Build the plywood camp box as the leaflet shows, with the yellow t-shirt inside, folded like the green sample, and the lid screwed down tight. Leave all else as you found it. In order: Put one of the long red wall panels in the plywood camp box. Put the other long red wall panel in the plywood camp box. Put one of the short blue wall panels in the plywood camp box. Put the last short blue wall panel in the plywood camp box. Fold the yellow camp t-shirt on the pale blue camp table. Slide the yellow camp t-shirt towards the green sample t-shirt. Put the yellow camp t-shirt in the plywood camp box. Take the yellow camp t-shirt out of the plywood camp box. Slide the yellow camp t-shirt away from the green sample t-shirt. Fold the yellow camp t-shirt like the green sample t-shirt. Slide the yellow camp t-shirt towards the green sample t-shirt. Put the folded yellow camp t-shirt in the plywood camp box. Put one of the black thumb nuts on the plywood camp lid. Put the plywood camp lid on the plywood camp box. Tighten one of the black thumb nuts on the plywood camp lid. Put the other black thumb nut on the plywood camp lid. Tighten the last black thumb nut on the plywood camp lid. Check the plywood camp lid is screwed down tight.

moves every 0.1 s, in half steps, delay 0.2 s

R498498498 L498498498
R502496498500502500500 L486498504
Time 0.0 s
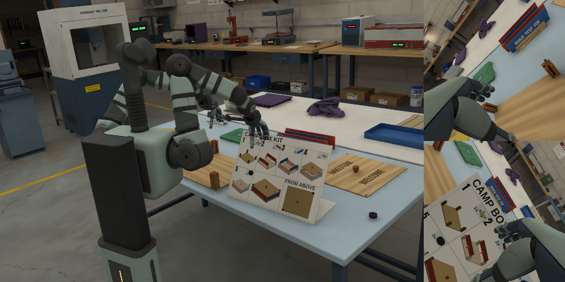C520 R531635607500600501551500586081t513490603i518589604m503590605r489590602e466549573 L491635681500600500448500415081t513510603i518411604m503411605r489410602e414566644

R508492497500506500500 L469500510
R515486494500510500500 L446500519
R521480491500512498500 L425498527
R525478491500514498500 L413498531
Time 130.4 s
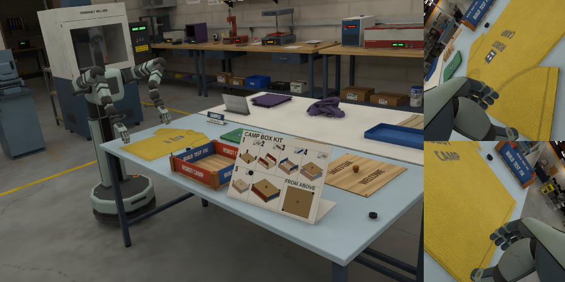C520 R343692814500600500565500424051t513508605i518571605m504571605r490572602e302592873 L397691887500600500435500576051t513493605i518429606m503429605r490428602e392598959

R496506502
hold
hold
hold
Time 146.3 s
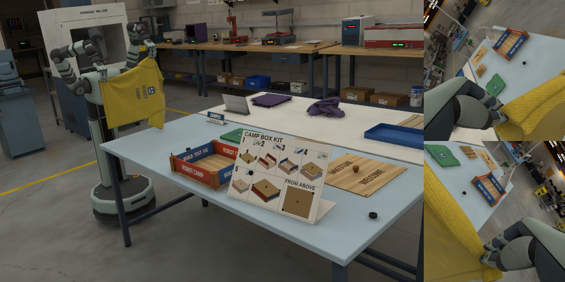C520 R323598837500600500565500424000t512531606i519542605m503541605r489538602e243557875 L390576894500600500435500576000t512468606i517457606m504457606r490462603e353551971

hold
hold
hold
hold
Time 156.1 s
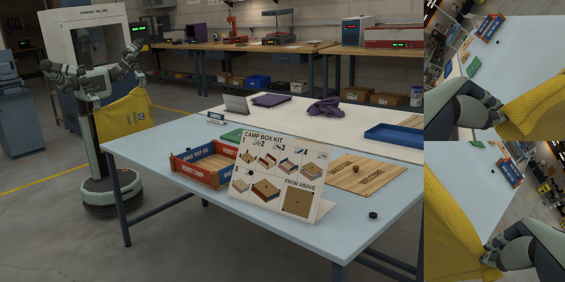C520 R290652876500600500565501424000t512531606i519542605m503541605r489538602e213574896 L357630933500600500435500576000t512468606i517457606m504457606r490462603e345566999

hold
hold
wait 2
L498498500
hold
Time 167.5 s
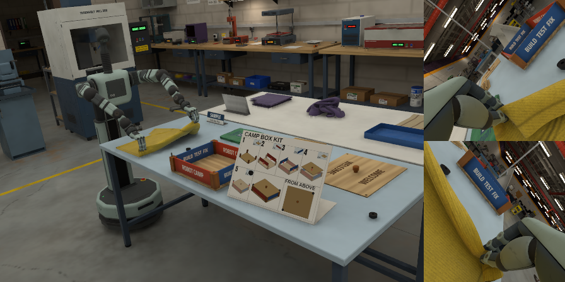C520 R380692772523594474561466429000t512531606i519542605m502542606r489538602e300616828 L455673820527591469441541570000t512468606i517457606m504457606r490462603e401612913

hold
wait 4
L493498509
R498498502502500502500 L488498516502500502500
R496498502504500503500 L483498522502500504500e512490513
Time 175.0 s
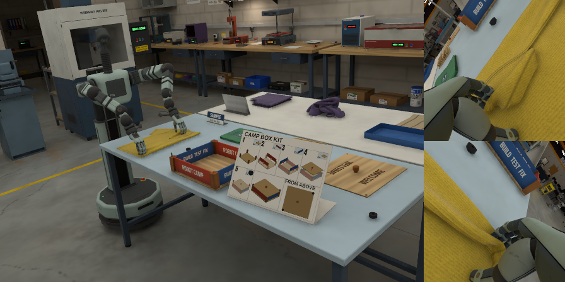C520 R373699779500600500565500424055t513506605i517573605m504574606r489573602e304615831 L424699854500600500435500576055t513494604i518427605m504427605r489427603e409604927

R495498507 L493498507
R493498507 L495498507
R493498507 L495498505
R495498507 L495500505
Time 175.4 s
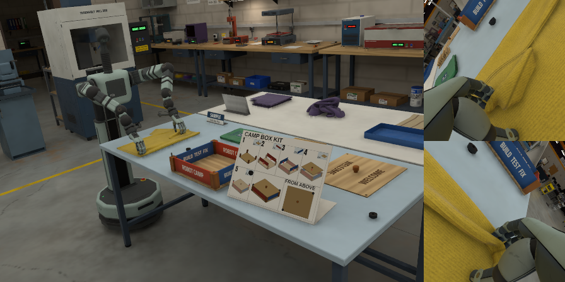C520 R372698780500600500565500424055t513506605i518573605m504574606r489573602e303614830 L423698855500600500435500576055t513494604i518427605m504427605r489427603e410604928

R495498507 L495500507
hold
L496498502
hold
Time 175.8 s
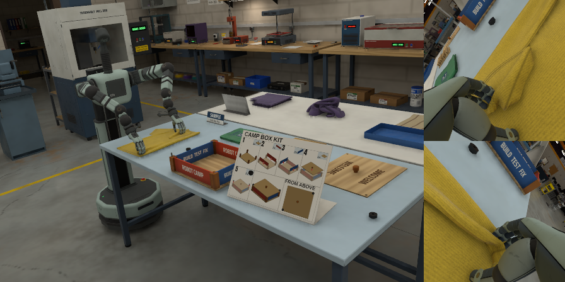C520 R372698781500600500565500424055t513506605i518573605m504574606r489573602e302613830 L423699856500600500435500576055t513494604i518427605m504427605r489427603e410604928

hold
hold
hold
R497486504 L498486504
R495472507e492488497 L497472506
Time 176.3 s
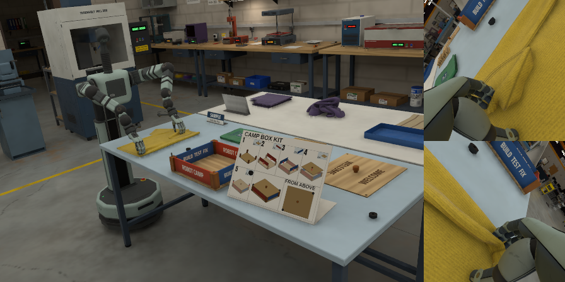C520 R372698781500600500565500424055t513506605i518573605m504574606r489573602e302613829 L423699856500600500435500576055t513494604i518427605m504427605r489427603e410604928

R491454509e481476494 L493454509
R487444512e481464496 L489446511
R484442516 L486442516
R481446522500498500500 L482446520
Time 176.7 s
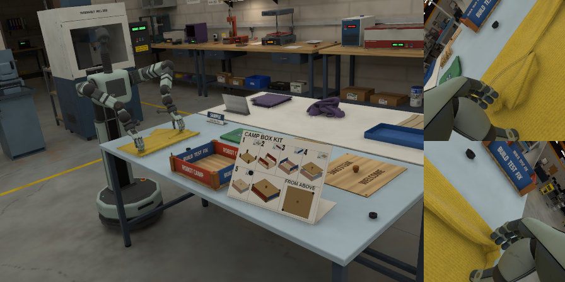C520 R371692782500600500565500424055t513506605i518573605m504574606r489573602e300609828 L422692857500600500435500576055t513494604i518427605m504427605r489427603e410600930

R475452529 L479452525
R472456534 L475456525
R468456536 L473456527e499476526
R468458534 L473458527
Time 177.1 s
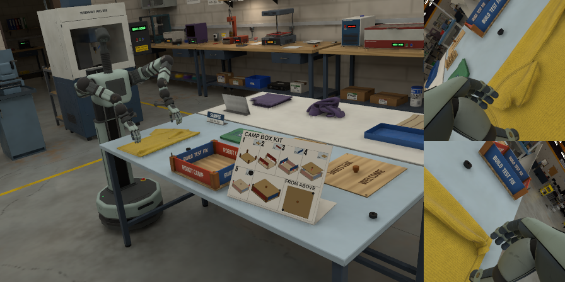C520 R366681787500600500565500424055t513506605i518573605m504574606r489573602e293599828 L418681862500600500435500576055t513494604i518427605m504427605r489427603e409591935

R470458534 L473460527
R470460534 L475460527
R475466529 L479468523
R483476522 L484476516
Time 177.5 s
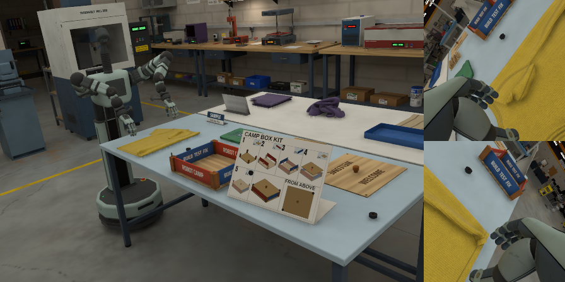C520 R360672795500600500565500424055t513506605i518573605m504574606r489573602e285591828 L412672868500600500435500576055t513494604i518427605m504427605r489427603e409585941

R491488511 L491488509
R497496504
hold
hold
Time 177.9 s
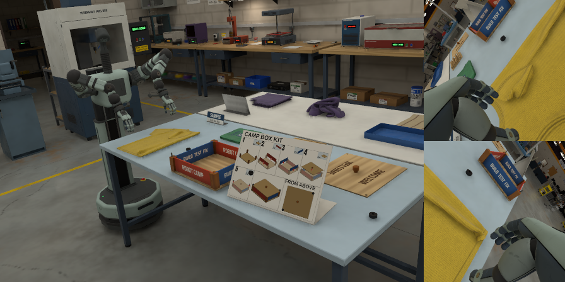C520 R357668798500600500565500424055t513506605i518573605m504574606r489573602e280586829 L410668870500600500435500576055t513494604i518427605m504427605r489427603e407581944

R498498502498500500500
hold
L498496502
hold
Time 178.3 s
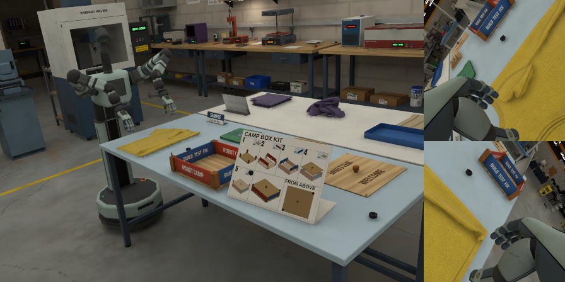C520 R357668798500600500565500424055t513506605i518573605m504574606r489573602e280586829 L410668870500600500435500576055t513494604i518427605m504427605r489427603e407581944

L498498500
hold
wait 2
B495500500
B483500500
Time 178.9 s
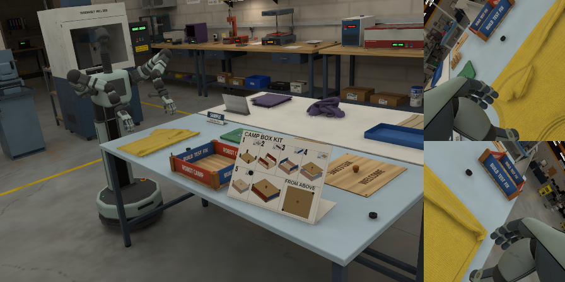C520 R357668798500600500565500424055t513506605i518573605m504574606r489573602e281586829 L410668870500600500435500576055t513494604i518427605m504427605r489427603e407581944

B470500500
L491492511498500498500 B465500500
B470500500
hold
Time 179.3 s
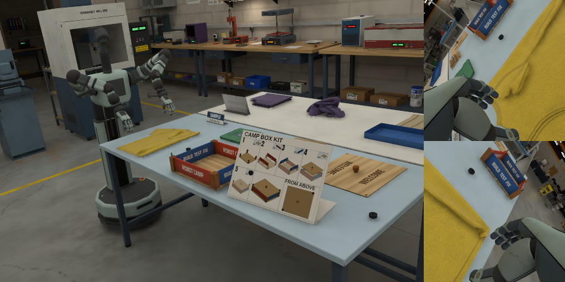C520 R353669802499600500565501424055t513506605i518573605m504574606r489573602e276586834 L406669874499600501435499576055t513494604i518427605m504427605r489427603e403581949

L509508491
hold
hold
hold
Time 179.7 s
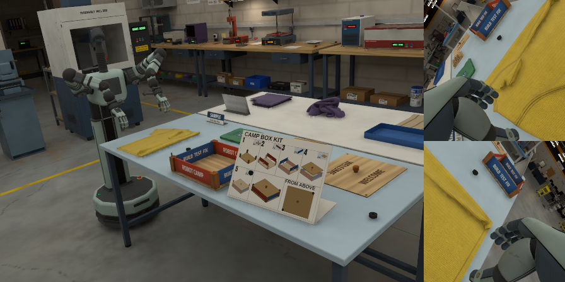C520 R346667810500600499565499424055t513506605i518573605m504574606r489573602e272587840 L399667882501600499435501576055t513494604i518427605m504427605r489427603e398582955

hold
hold
hold
hold
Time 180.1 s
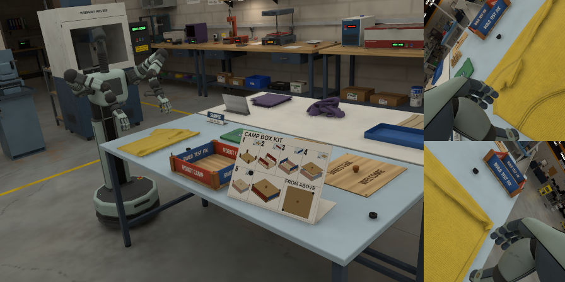C520 R347668809500600500565500424055t513506605i518573605m504574606r489573602e271586839 L400668881500600500435500576055t513494604i518427605m504427605r489427603e398581955

hold
R493504507t500501500i500498500m500498500r500498500 L491504509t500497500i500502500m500502500r500501500
R486510514t500505500i500494500m500495500r500495500 L482510520t500494500i500505500m500505500r500505500
R482518518t500508500i500491500m500491500r500492500 L475520527i500508500m500508500r500508500
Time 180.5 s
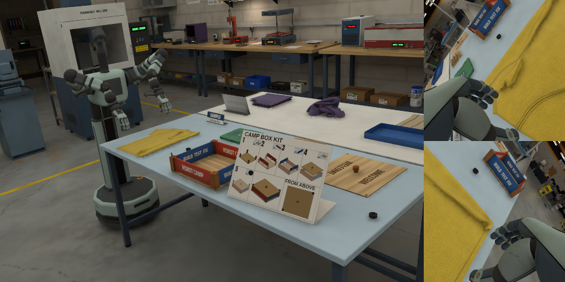C520 R348668809500600500565500424055t513506605i518573605m504574606r489573602e272586840 L401668881500600500435500576055t513494604i518427605m504427605r489427603e398581955

R480528520t500511500i500490500m500490500r500490500 L472528532t500495500i500505500m500505500r500505500
R478532521t500504500i500495500m500495500r500495500 L470532534t500496500i500505500m500504500r500505500
R477532523t500503500i500496500m500495500r500495500 L470532534t500496500i500504500m500504500r500504500
R477530525t500499500i500499500m500499500r500498500 L468532536t500496500
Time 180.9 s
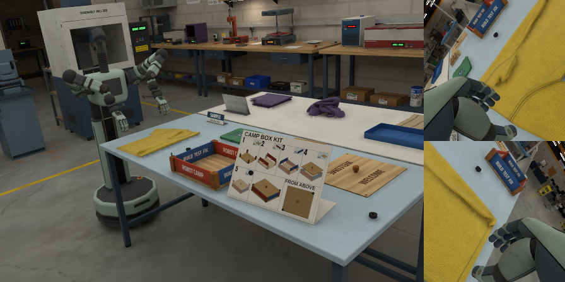C520 R344672812500600500565500424040t513513605i518565605m504565606r489566602e270587839 L396672886500600499435500576042t513489604i518434605m504434605r489434603e399582955

R479528523t500506499i500497500m500497499 L470530534t500495500i500503500m500501500
R482524518t500501500i500499500m500499500 L475524527t499500500i500501500m500500501
R488516514t500501500m500499500 L482516520t500498500i500502500m500501500
R493508507t500507499i500496499m500497499 L489508511t500501500i500499500m500501500
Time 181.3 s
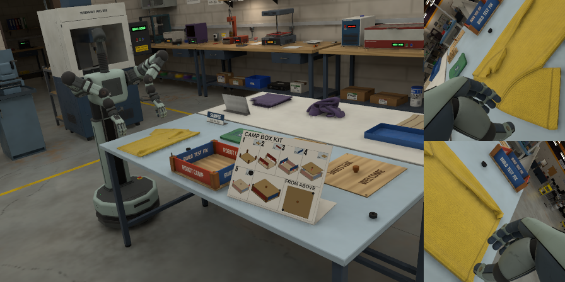C520 R340679817500600500565500424033t513516605i518561605m504561605r489561602e268590837 L390679893500600500435500576034t513484604i518438605m504437605r489437603e399584953

Rt500501500i500501500m499500500 Li500499500
Ri500501500m500501500
hold
hold
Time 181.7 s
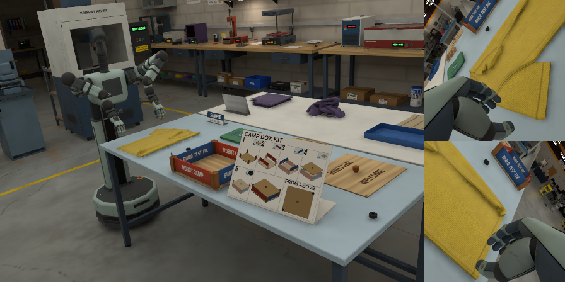C520 R338682818500600500565500424026t513521604i518558605m503559605r489561602e267591837 L387682895500600500435500576033t513484604i518438605m504438605r489437603e399585952

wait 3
R500500502
hold
hold
R500498502
hold
Rt500501500i500499500m500498500r500498500 Lt500499500i500501500m500501500
R498504500i500501500m500499500r500497500 L498504498t500496500i500503500
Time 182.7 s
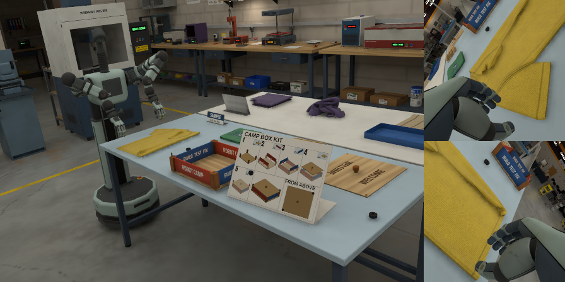C520 R338682818500600500565500424030t513518604i518560605m504561605r489561602e268591837 L387682895500600500435500576034t513484604i518438605m504438605r489437603e399585952

R500510498500498500500t500507499i500497500m500498500r500497500 L498512496t500499500i500501500
R500518496t500501500i500499500r500499500 L495520493500498500500
R500524496500498500500i500501500r500499500 L493524489
R500526496500496500500t500507498i500496499m500497499 L492526487500498500500
R501526494t500500501i500499500m500499500 L492526487500496500500e498526470
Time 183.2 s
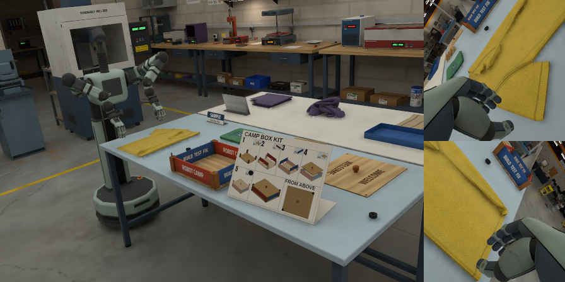C520 R339684818500600500566500425024t513522604i518559605m504559605r489559602e268592836 L387684894500600500434500575031t513482604i518439605m504439605r489437603e399587949

R501524494500496498500t500502500 L493526489
R502524498t501507498i500496499m500497499 L493526489500498500500
R500524496500498500500t500498500i500500501m500500501 L495526491500496500500
R500528496500498500500m500500501 L495526491
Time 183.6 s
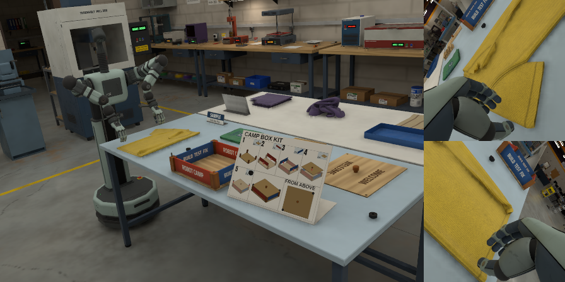C520 R339690816500600500568500427022t513523604i518558605m504558605r490558602e269596835 L386690891500600500433500574032t513483604i518439605m504439605r489437603e398591942

R502528498500498500500i500502501 L495528495
R500528500e505528493 L498528498
R500522502e505522495 L498522500
R498516502 L498514500
